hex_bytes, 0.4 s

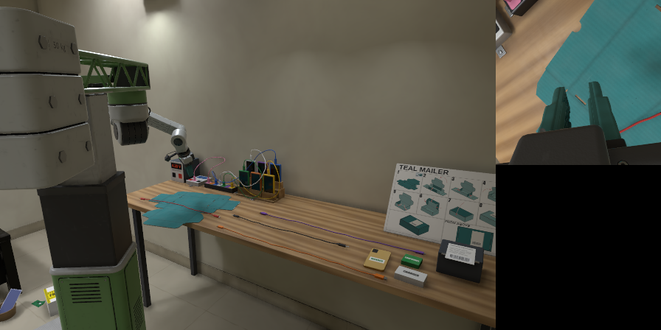R -331 472 1729, 13 92 38, 50 27 -82, 23. Base. Camera 626, -1 25 97, 100 3 0

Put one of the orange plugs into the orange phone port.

5B7BD765783A63CA75C1C800800800
